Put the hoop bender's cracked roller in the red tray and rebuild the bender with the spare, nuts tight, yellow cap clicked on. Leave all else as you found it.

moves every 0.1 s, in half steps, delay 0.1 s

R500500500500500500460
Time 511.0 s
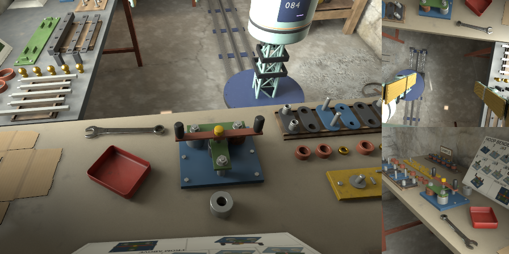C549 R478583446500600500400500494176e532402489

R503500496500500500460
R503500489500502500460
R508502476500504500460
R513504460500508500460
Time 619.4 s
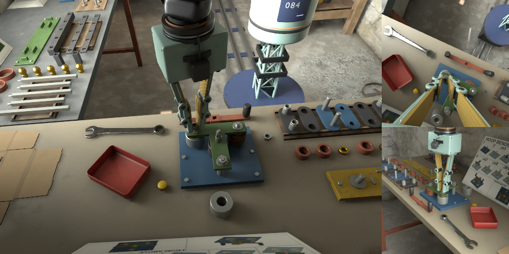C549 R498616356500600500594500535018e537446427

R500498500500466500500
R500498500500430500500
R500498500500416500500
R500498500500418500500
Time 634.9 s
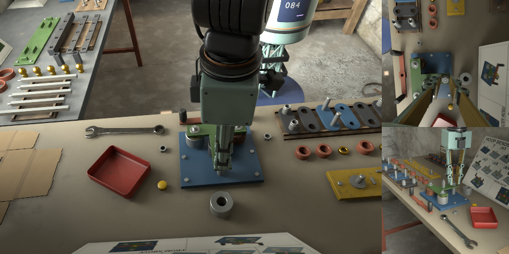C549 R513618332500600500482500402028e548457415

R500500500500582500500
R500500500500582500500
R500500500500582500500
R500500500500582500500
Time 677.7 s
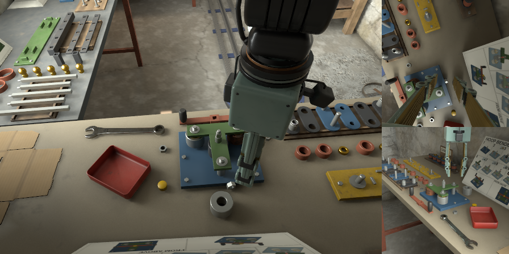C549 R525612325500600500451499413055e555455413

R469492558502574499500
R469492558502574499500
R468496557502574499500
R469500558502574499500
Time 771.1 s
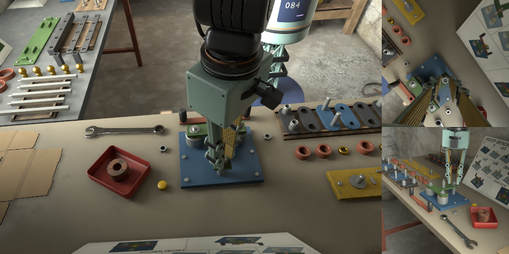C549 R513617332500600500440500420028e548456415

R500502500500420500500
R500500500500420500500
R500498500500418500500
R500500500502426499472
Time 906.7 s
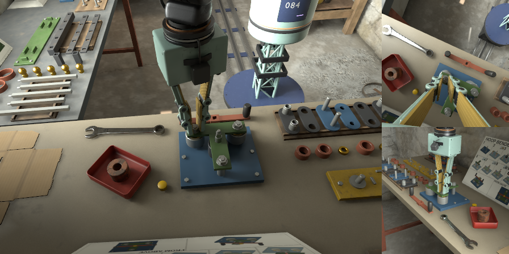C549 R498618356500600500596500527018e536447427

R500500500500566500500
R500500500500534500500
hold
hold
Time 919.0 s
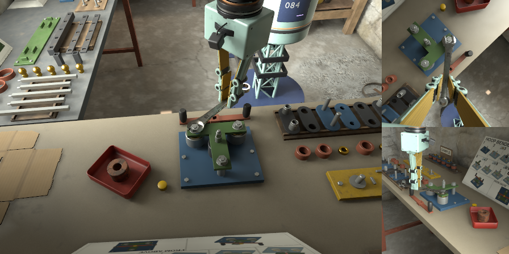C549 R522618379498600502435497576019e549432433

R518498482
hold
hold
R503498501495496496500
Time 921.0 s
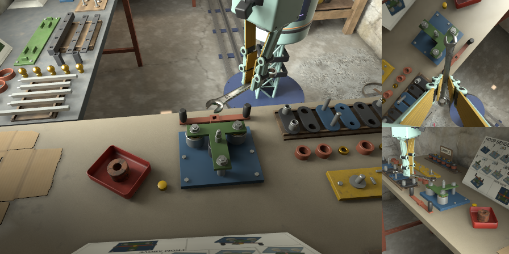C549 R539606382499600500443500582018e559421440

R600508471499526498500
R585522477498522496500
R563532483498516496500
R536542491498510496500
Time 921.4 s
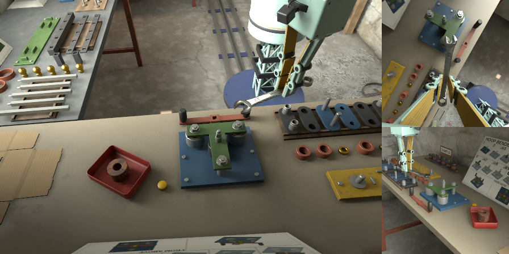C549 R560610376499600501460499592018e574423433

R516542496
R502532499
R500520500
hold
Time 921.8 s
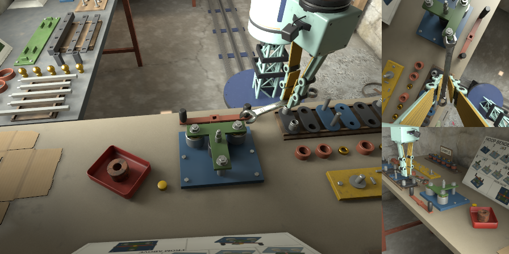C549 R562616376500600501462499592018e574427429

hold
hold
R495500496
R490500494
R487500493
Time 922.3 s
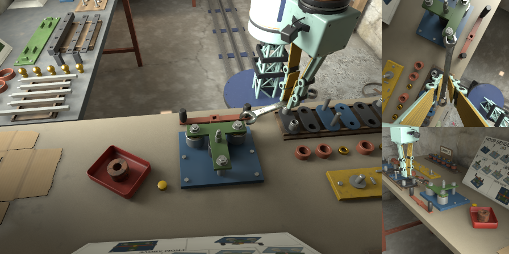C549 R561617375500600500462500592018e573428428

R489498492
R489498492
R489500492
hold
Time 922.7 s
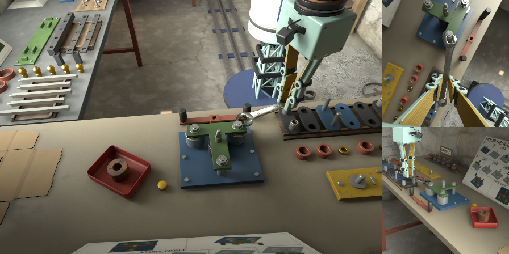C549 R559617374501600501463499593018e572429428

hold
R500498500499500503500
hold
hold
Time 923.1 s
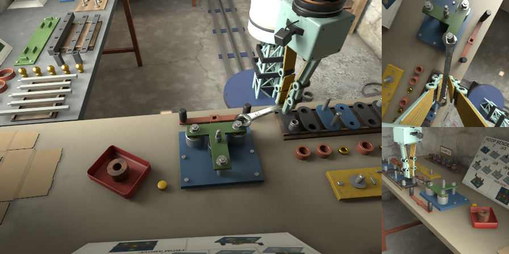C549 R558617373500600500462500593018e572429428

R493500495
R488502490
R486504491
R492504493
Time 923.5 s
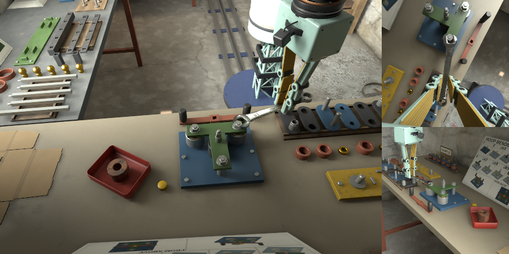C549 R557617372500600500462500593018e571429427

R499502489498508501500
R504500482498516501500
R508498471498526501500
R509498461498534501500
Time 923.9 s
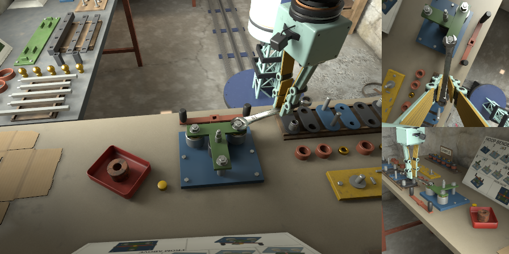C549 R556618370500600501467499595018e571431426

R508500455498536501500
R506500454496538500500
R503500453494538501500
R500500453493538499500
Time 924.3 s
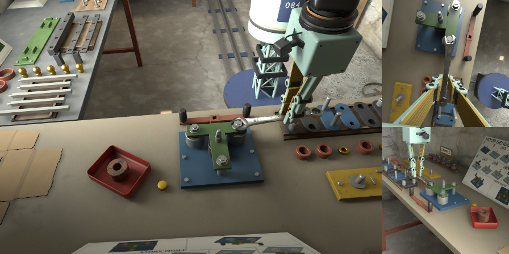C549 R558618362499600503492497600018e573435422

R496500453493538499500
R493500452492538502500
R491500451492540502500
R486500451492540502500
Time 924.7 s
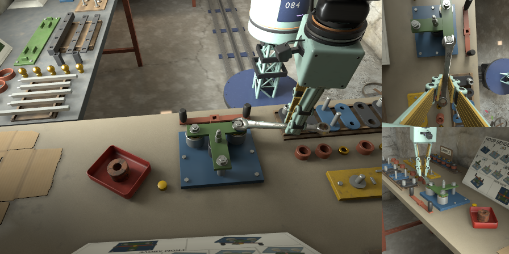C549 R558618352500600503522497598018e573440418

R482500453492540502500
R481500454492540502500
R476500454492540502500
R474500455491542505500
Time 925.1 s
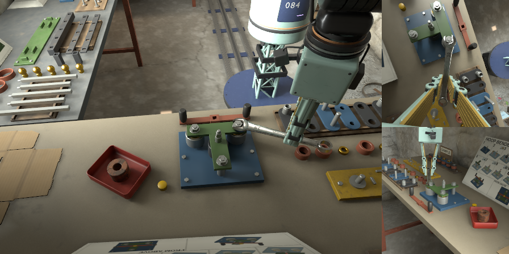C549 R556618345501600504544496590018e572443416

R471500456491542505500
R467500458491542505500
R463500458493542504500
R460500462494542505500
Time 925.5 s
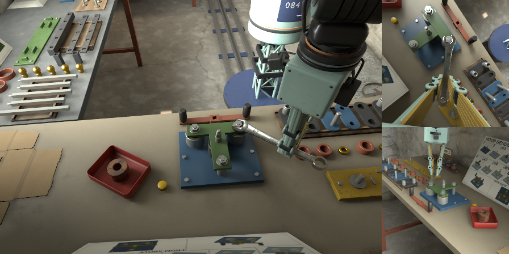C549 R551618337502600503566497575018e569448413

R458500463494544505500
R456500466492544506500
R452500468492544506500
R451500471495544507500
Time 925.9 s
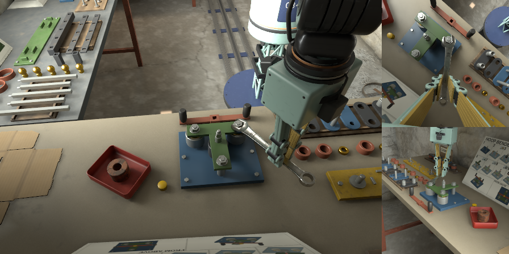C549 R545618331502600503584497555019e565452411

R451500474496542506500
R452500477496540506500
R458500483495532507500
R467500488495524507500
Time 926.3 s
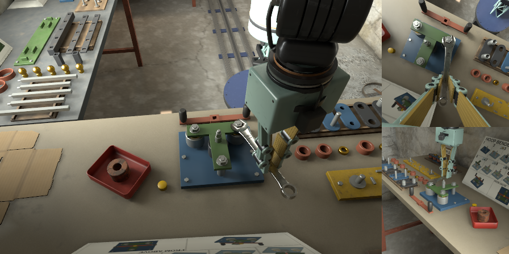C549 R538618327502600502595497532019e561456410

R475500490
hold
R481500494497510504500
hold
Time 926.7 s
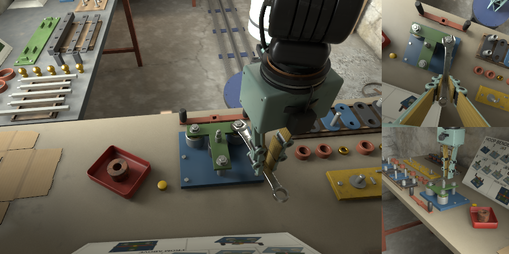C549 R536618327502600501597498526019e560456410

hold
R486500494496506505500
R491500496496502505500
R497498499497496504500
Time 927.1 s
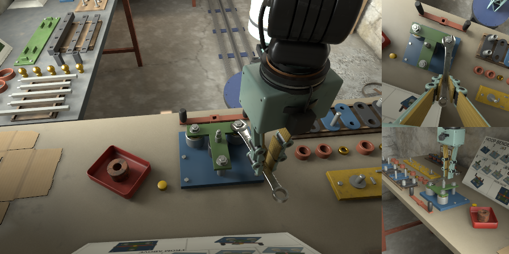C549 R536618326501600501596498526019e561456411

R503498501499490503500
R505500502499490503500
R505500502501490502500
R507498496
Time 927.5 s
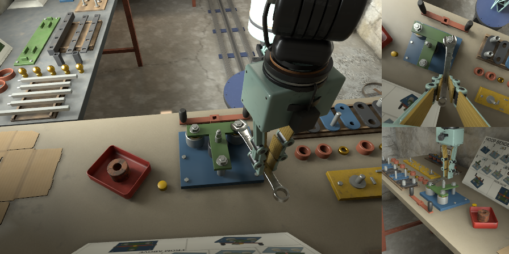C549 R536618327500600500595500530018e561455411

R510494488
R514494479
R517496476
R513496477
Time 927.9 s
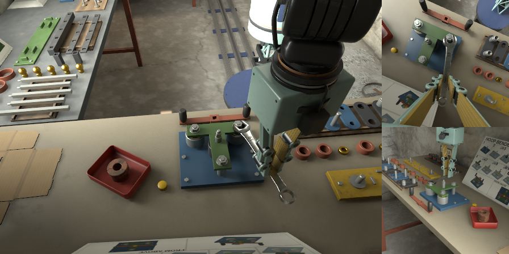C549 R539617324500600501594500533018e564456409

R510494484
R505492493
R504486498497498499500
R503470501499490498500
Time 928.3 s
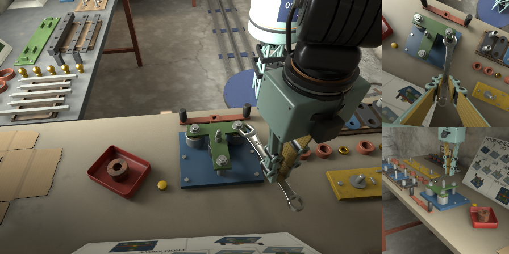C549 R541617321500600501594500533018e565457409

R503456501500478500500
R507456505502460499500
R514466511502446499500
R523484513502440499500
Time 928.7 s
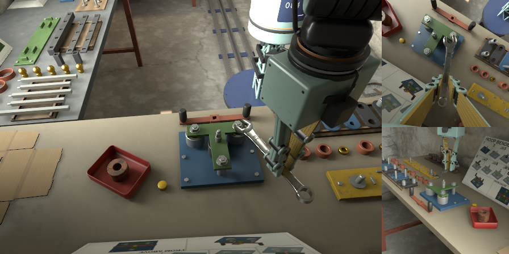C549 R542609321500600499587500549018e566451412

R529496517503440501500
R530506518503440501500
R530508518502440499500
R529510517502440499500
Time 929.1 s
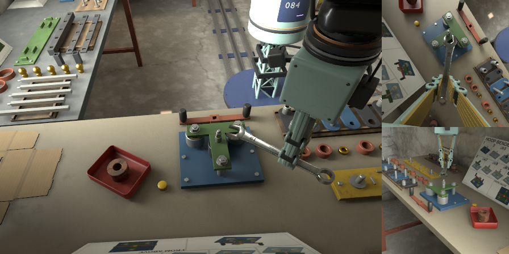C549 R548608325500600500557500582018e569448413

R526520516502442499500
R520532512502456499500
R511538508502476499500
R504532503500490500500
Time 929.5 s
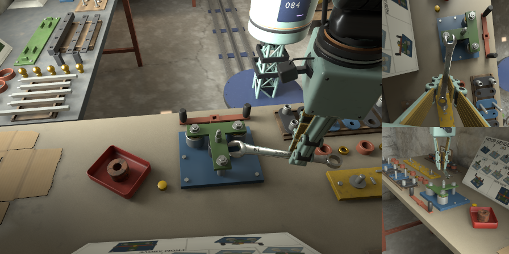C549 R553613328500600500517500599018e572449412

R500520500
hold
R500500500500500500500
hold
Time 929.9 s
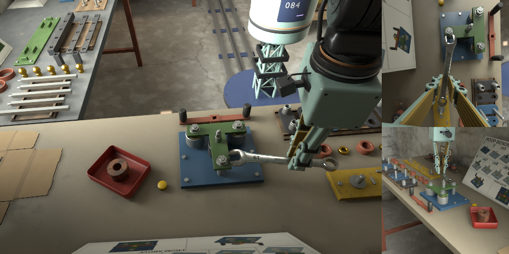C549 R553617328500600500514500599018e572450411

hold
R497500499
R493500499
R487500497
R486498498
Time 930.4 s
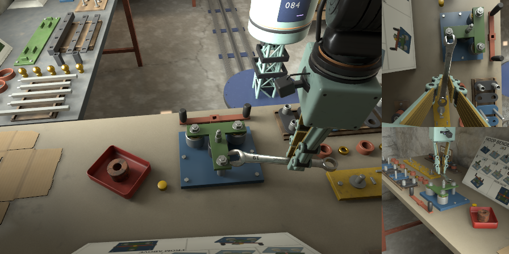C549 R553617328500600501514499599018e571451411

R486498498498498501500
R488498499
hold
hold
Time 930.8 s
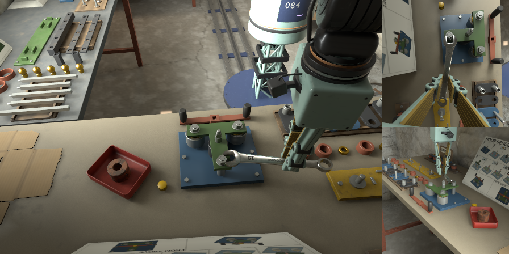C549 R550617328500600500515500599018e569451411

hold
R492500497
R486502498
R484504499
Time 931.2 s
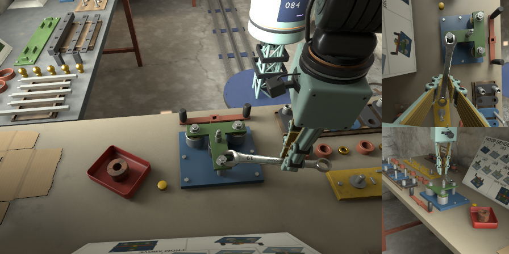C549 R549617328500600500515500599018e569451411

R487504497500500500500
R491502491501506502500
R495502482501514502500
R494500471500524500500
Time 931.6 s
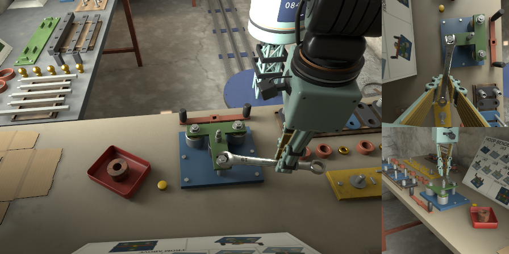C549 R546618327500600500516500599018e567453410

R490500463498532501500
R487502457496536502500
R484502456495536503500
R481502458495536503500
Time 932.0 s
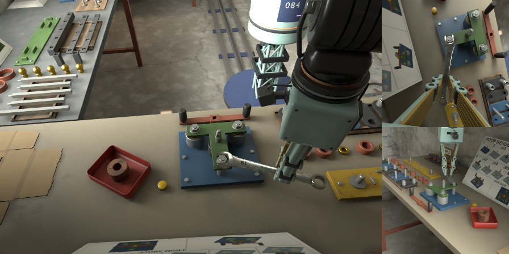C549 R545618321501600503537497593018e567459407

R479500459494536501500
R476502463493536504500
R475502465493532504500
R479500472493526504500
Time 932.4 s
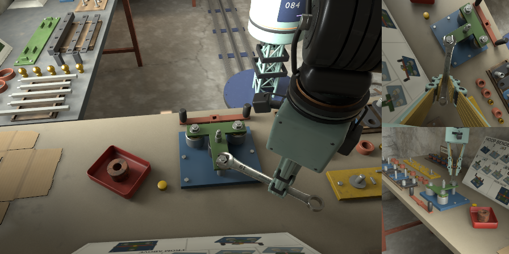C549 R541618312501600503561497579018e564467403

R485500479493518504500
R489500488493510504500
hold
hold
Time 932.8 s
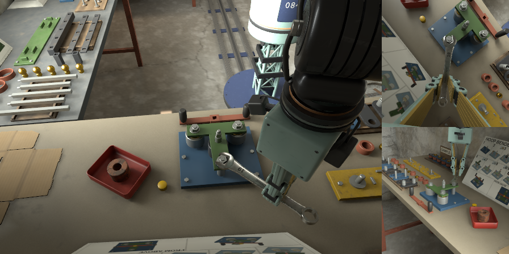C549 R539618310501600502568498573018e563468403

R503500501496496502500
R508500507496488502500
R513500504498488501500
R516496496
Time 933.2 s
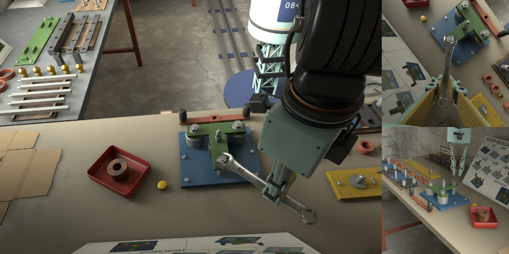C549 R539618311499600499565501576018e565465404

R523494488
R527494486
R524496490
R519498493
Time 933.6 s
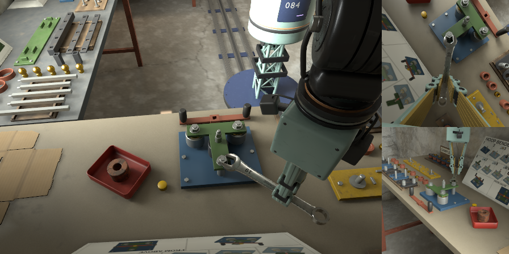C549 R544617309500600501564499577018e567466403

R517498507500492500500
R517498520500482500500
R521498536500470500500
R524496546500462500500
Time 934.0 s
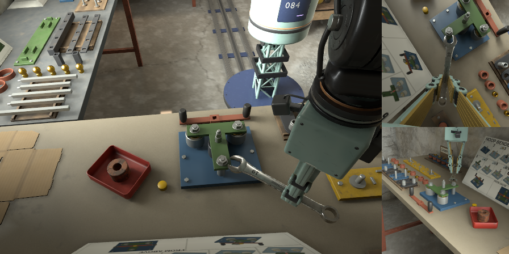C549 R548617310500600500559500581018e569464404

R524498555502460499500
R519496555504460498500
R516498557504460500500
R511498557504460500500
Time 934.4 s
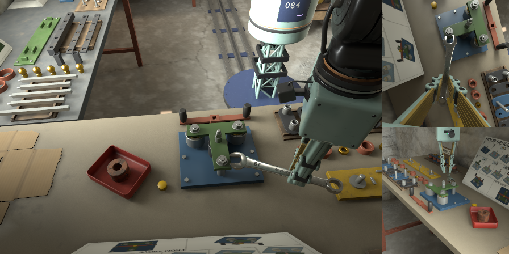C549 R552617321500600498532502595018e571454409

R505498558504460500500
R501498558504458498500
R496500558504458498500
R493498557503460501500
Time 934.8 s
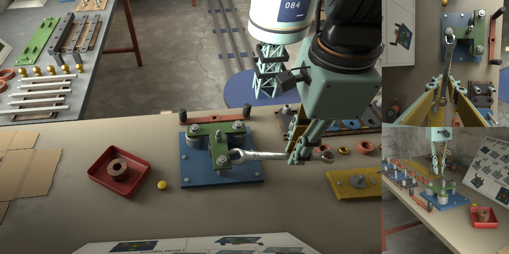C549 R554617333500600499502501600018e572447413

R489498553503462501500
R488498547503466501500
R487498536504474500500
R492498524503484501500
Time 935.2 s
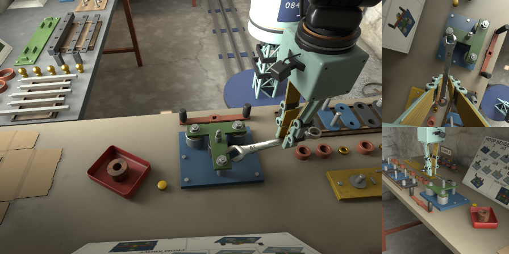C549 R552617345500600499473501596018e570441418

R495500512503492501500
R499500503
hold
hold
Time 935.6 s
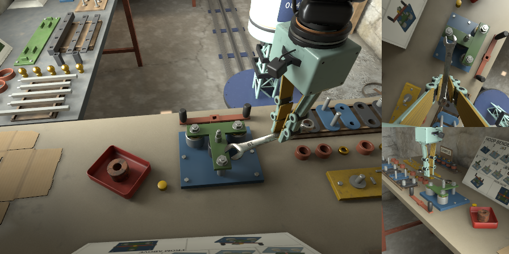C549 R550617348500600500465500594018e569440419

R496500497
R493500495
R489500492
R489498492
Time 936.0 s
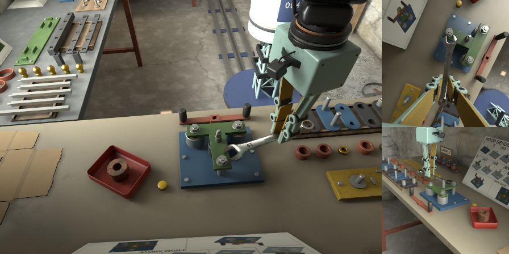C549 R550617347500600500465500594018e568441419

R489498492
R489498492498500501500
hold
hold
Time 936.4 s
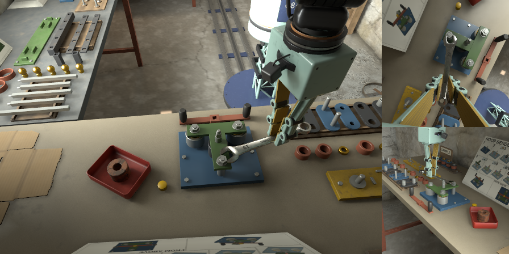C549 R547617346500600500466500594018e567442418

hold
hold
R494502496
R489502492
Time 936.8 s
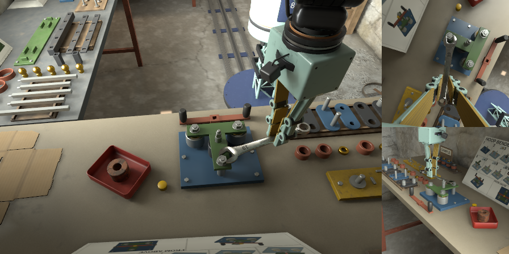C549 R547617346500600500466500594018e567442418

R486504491
R489504492500500500500
R496504488498506501500
R504500482498514501500
